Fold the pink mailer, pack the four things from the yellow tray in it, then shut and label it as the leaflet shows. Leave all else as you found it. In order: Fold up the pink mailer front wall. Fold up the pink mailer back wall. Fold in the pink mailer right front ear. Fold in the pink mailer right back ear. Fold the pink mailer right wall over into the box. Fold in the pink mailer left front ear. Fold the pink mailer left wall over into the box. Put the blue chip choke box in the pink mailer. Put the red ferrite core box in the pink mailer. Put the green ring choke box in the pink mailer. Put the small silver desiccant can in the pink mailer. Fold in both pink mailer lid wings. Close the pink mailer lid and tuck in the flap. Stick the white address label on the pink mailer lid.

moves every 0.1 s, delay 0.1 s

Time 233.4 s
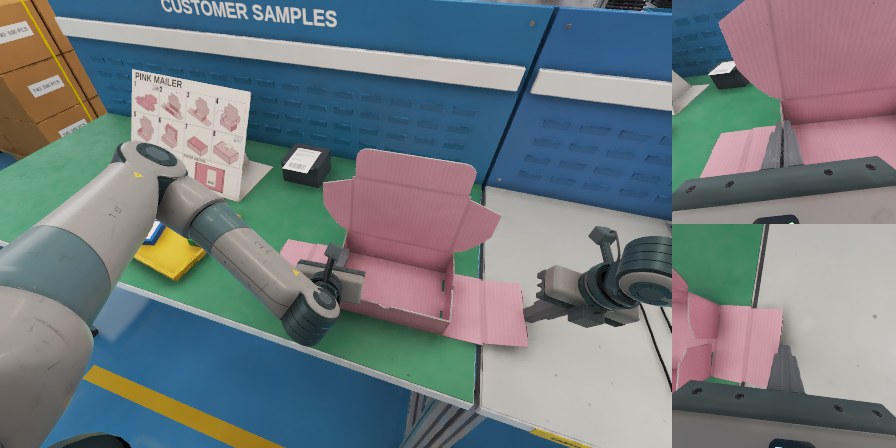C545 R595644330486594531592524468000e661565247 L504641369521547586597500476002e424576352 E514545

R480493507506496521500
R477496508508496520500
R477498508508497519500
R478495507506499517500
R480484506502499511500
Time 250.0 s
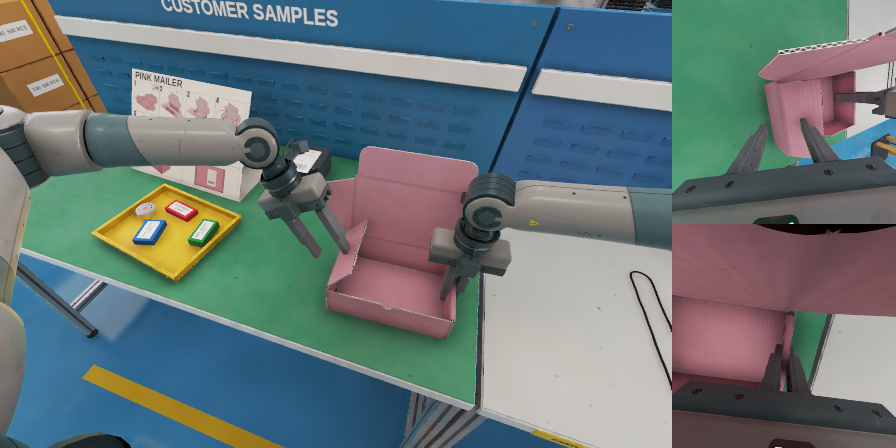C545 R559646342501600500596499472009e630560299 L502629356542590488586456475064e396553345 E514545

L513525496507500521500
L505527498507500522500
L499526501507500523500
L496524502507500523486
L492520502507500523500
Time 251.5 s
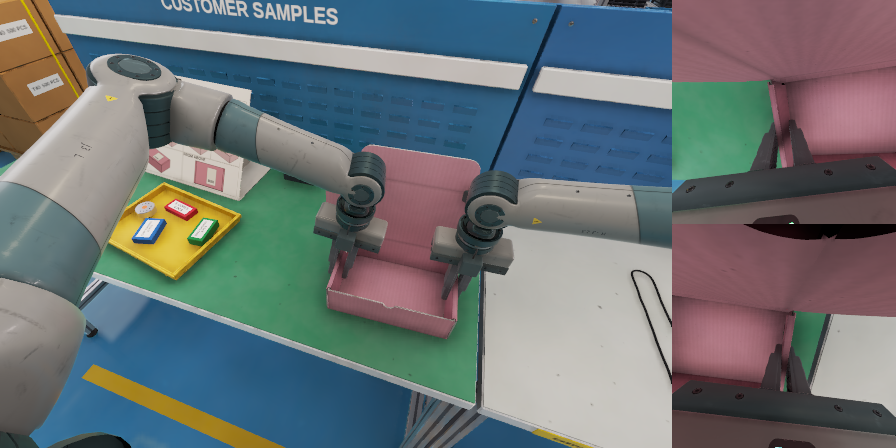C545 R559645342501600500596499472009e630559299 L501644357486599505595515473015e431546355 E514545

L500500499498500492494
L499499499497500492494
L498499500498500493495
L499498500499500498500
L500498500500500500500
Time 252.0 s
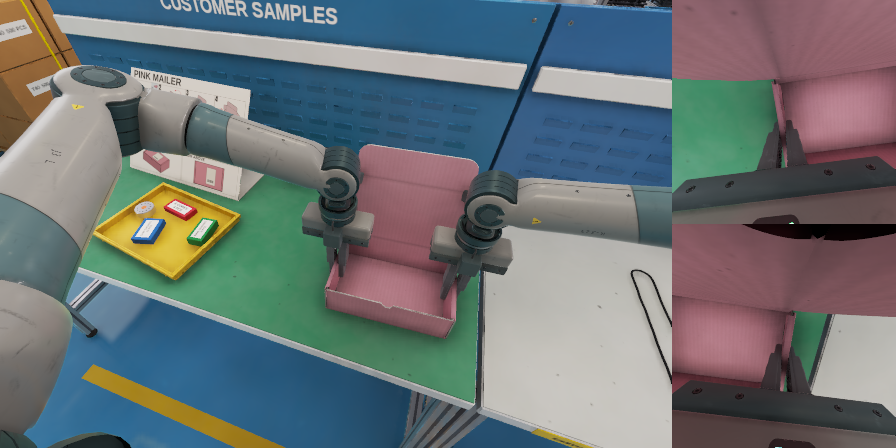C545 R559645342500600501596500472009e630559299 L501644356501600500596500472008e420549354 E514545

hold
L500499500500500500500
L500499500
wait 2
R500503499
R499500500500500500513
R499499500
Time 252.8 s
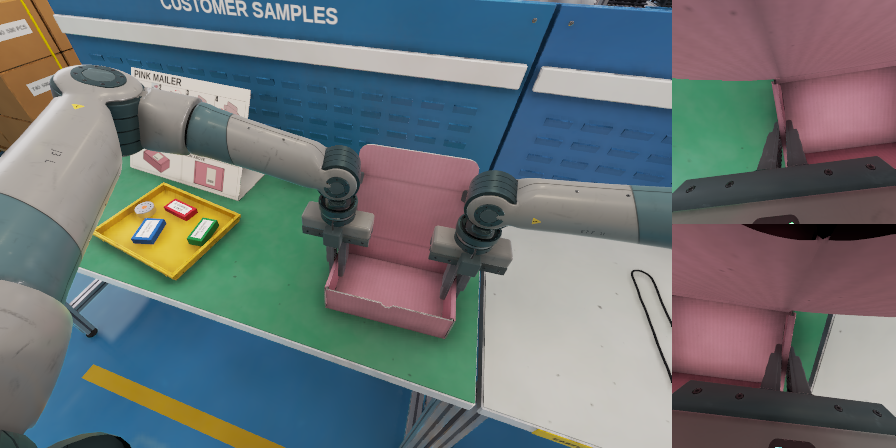C545 R558645342500600501596500472010e630559299 L501644356500600501596501472008e421549354 E514545

R499495500501500500500
R499484499503500499500
R499471499505500499500
R499456499507500498500
R497447499509501497500
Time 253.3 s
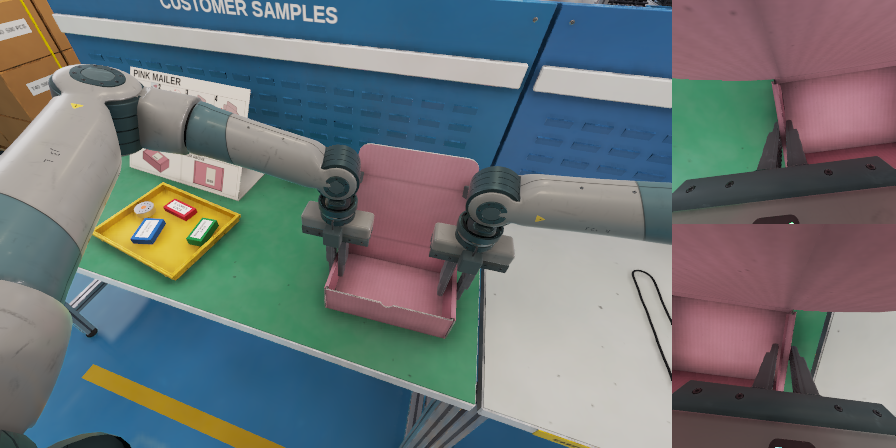C545 R558639341501600504596501472022e631555297 L501643356499600500596501472008e420548353 E514545

R489452499513501496500
R481463498517501494500
R472478498520500494500
R467488499521500493500
R464495499521500493500
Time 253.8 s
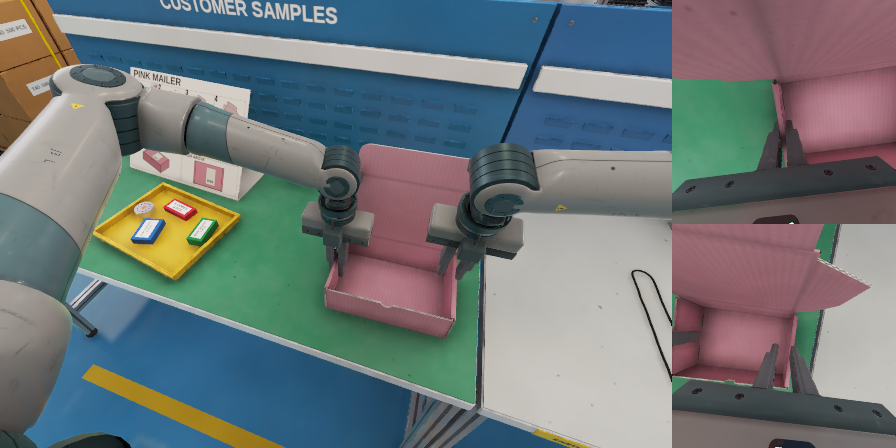C545 R551623341508596527596500471022e625546302 L501644356499600500596501472008e421549353 E514545

R463498499522500493478
R462498499522500494500
R461498499522499494500e444510532
R454497501520497497500e440507530
R446498503518495500500e435497527
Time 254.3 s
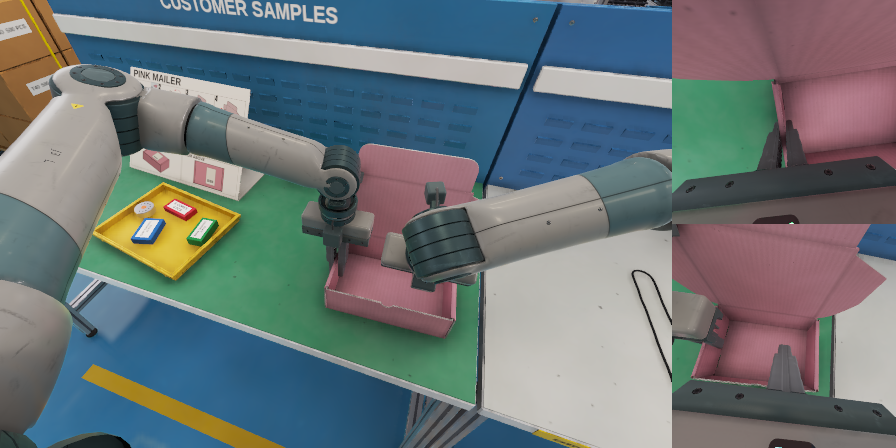C545 R535622341517581556596500471000e603548316 L501643356500600500596500472008e421548353 E514545

R439498506515493504500e440494522
R435500507512492506500
R436499508511491506500
R441501507509492506500e454504509
R454506506507494504500e459496507
